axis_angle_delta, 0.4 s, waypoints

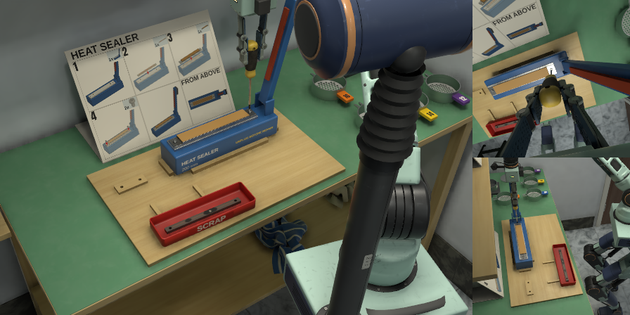R 622 51 1026, 0 -1 -100, 18 -98 1, 31. Camera -561 508 1806, 70 -25 -66, -32 -95 2

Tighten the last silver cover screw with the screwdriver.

position: -0.1 -0.2 0.0; rotation: 0.00 0.01 1.00 55.2; gripper: 0.0
